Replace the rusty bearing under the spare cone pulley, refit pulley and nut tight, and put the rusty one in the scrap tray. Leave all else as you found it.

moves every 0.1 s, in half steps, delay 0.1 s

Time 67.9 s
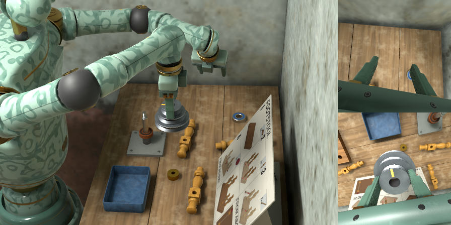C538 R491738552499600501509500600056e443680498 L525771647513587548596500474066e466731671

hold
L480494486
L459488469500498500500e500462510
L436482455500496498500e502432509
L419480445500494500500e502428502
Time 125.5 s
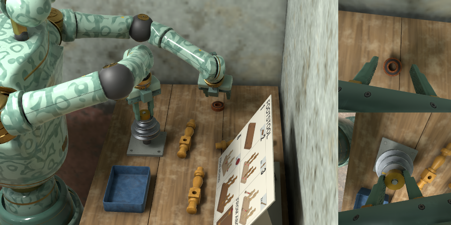C538 R468784605501600501593499537036e458703538 L530801655513587548597500475066e465737669

R498498498500606502500
R498498498500606502500
R498498498500606502500
R498498498502608502500
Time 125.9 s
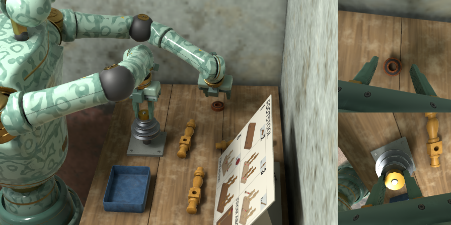C538 R468784605501600500593499464036e458704538 L530801655513587548597500475066e465737669

R498498498502608502500
R498498498502606502500
R498498500502604502500
R498498500502606500500
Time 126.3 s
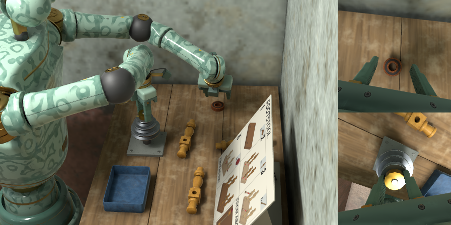C538 R468784605501600500551500414036e458706538 L530801655513587548597500475066e465737669

R498498500502606500500
R498498500502604500500e504518491
R498498500502600500500
R498498500502582500500
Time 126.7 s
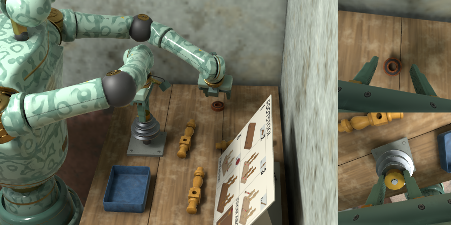C538 R468784605500600500469500405036e459708537 L530801655513587548597500475066e465737669

R498498500502562500500
R498498500502550500500
R498498500502548500500
R498498500502548500500
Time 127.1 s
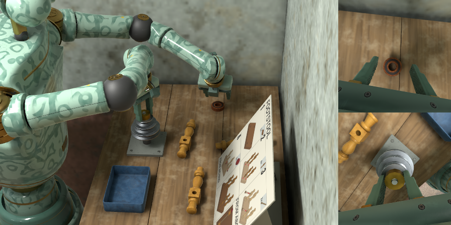C538 R468784605500600500430500428036e459710536 L530801655513587548597500475066e465737669

R498498500502550500500
R498498500502550500500
R498498500502546500500
R498498500502530500500
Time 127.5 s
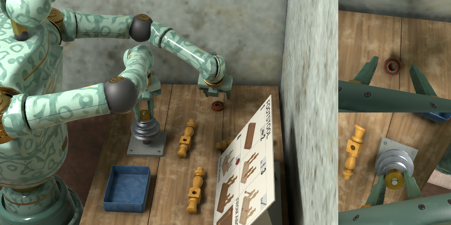C538 R468784605500600500408500460036e460712536 L530801655513587548597500475066e465737669

hold
hold
R498498500500506500529
hold
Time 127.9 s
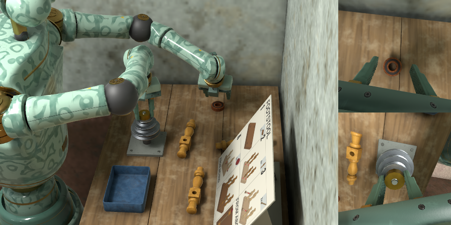C538 R468784605500600500404500471037e460712535 L530801655513587548597500475066e465737669

hold
hold
hold
hold
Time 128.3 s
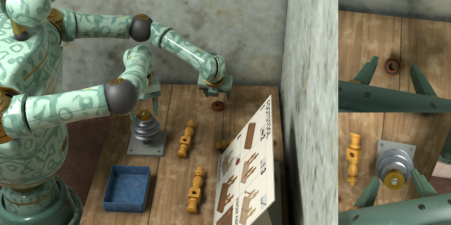C538 R468784605500600500404500473066e460712535 L530801655513587548597500475066e465737669

R500498500
R500486500
R498466500500500502540
R496446487500500502540
R498432471500500500526
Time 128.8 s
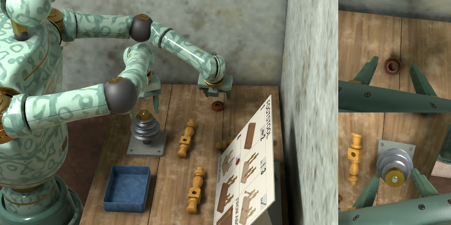C538 R468782605500600500404500473069e460711535 L530801655513587548597500475066e465737669

R496430446
R495434424
R494442409
R493450401
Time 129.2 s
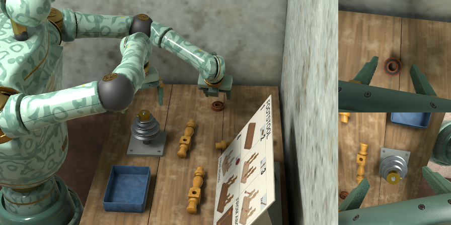C538 R467767595500600501404500473110e458701524 L530801655513587548597500475066e465737669

R492456398
R492462394
R492464394
R492464394
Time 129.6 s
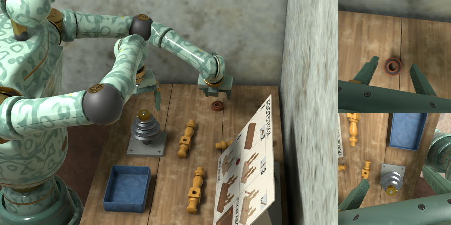C538 R466758574500600501404500473110e453695503 L530801655513587548597500475066e465737669

R492464394
R492464394
R492464394
R492464394
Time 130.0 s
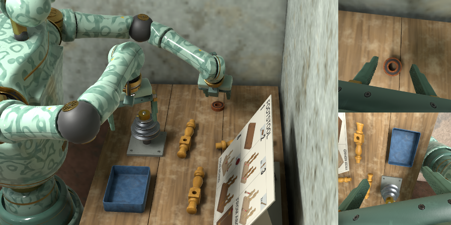C538 R464750552500600501404500473110e442692483 L530801655513587548597500475066e465737669

R492464394496500499500
R492466394
R492470409
R494476429
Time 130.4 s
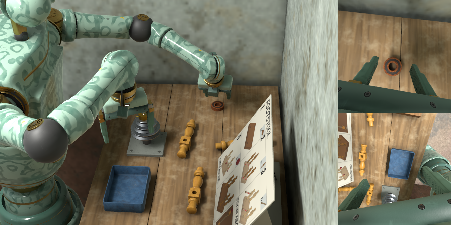C538 R463743531500600501404500473110e426691468 L530801655513587548597500475066e465737669

R498484457
R500494482
hold
hold
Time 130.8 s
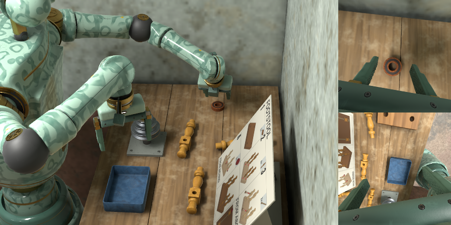C538 R462739520500600500404500473110e419692463 L530801655513587548597500475066e465737669

L500502500
L500514502
L500528502
L500536502
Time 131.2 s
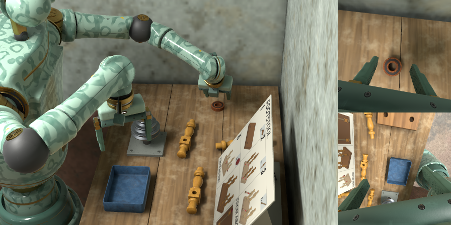C538 R462740520500600500404500473110e419692463 L530802655513586549597500475066e465738668

L500534500
L498532500
L498528500498500500500
L500518500
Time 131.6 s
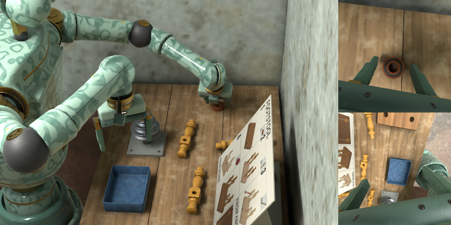C538 R462740520500600500404500473110e419692463 L531809655513587549597500475066e465742666

hold
hold
hold
L498498500500500500467
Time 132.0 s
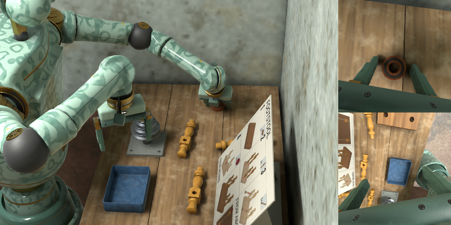C538 R462740520500600500404500473110e419692463 L531812655513587548597500475066e465743665

hold
hold
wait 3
L500490502
L498476500
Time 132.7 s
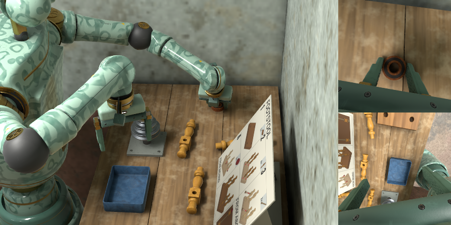C538 R462740520500600500404500473110e419692463 L531812655513587548597500475046e464743665

L494446489500506500500
L484422476500512500500
L468418455502520500500
L454432434502528502500
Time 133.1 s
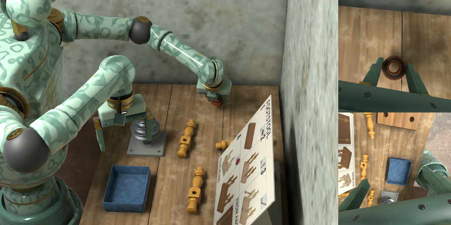C538 R462740520500600500404500473110e419692463 L529802652515587547596500471046e465739670

L445450418500536502500
L440464413500538500500
L436476410500538500500e505482493
L437484408500540502500e509486484
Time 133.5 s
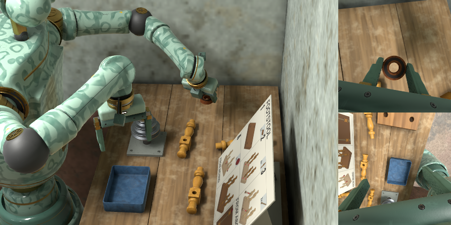C538 R462740520500600500404500473110e419692463 L519791637526587543586500449046e465733673

L437488408500540502500
L437490408500540502500
L437490408500540500500
L435490407500540500500
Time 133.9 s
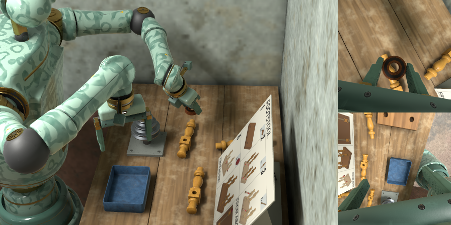C538 R462740520500600500404500473110e419692463 L506789618536587534568500427046e467731669

L435488407500540500500
L437488408500540500500
L437490408498540500500
L437490408498538502500e504508440
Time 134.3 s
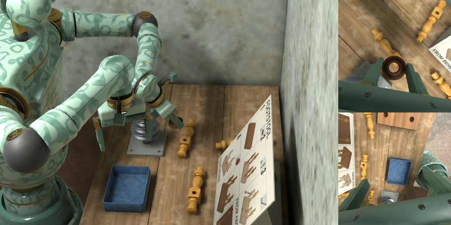C538 R462740520500600500404500473110e419692463 L494787601544587524547501412046e469730658

L435490407500538502500e502510437
L435488407500540500500e499510433
L434490409500540500500
L434492409498540500500
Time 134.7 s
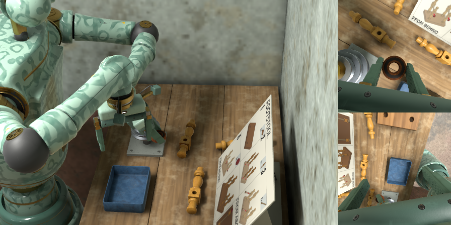C538 R462740520500600500404500473110e419692463 L479785579549587509517501401046e469732645

L434500409498540500500
L434510409498538500500
L439528416500536500500e476548438
L447544428500532502500
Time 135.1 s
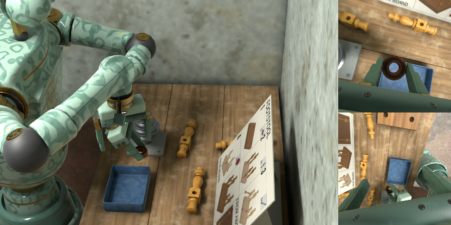C538 R462740520500600500404500473110e419692463 L467784563550587497492501400046e467735630

L464552454498520500500
L484552478498510500500
L495534495
hold
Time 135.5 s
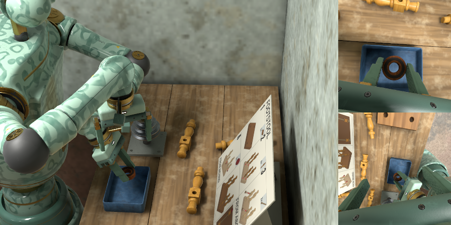C538 R462740520500600500404500473110e419692463 L458794550548587487473501404046e462746622

hold
hold
L502514500
L504528501498498500500
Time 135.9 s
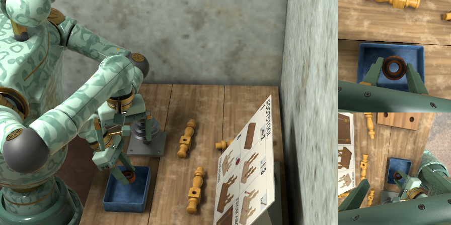C538 R462740520500600500404500473110e419692463 L457797549548587486472500404046e462747623

L502536500
L500536500
L498534500
L498534502
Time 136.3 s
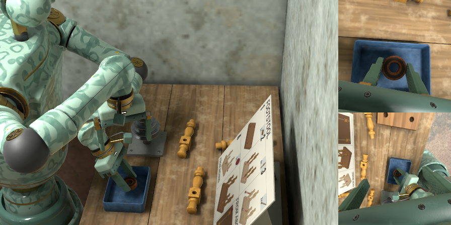C538 R462740520500600500404500473110e419692463 L458805549548587486473499404046e460751623

L498534502
L500530502
L498518500
L500504500
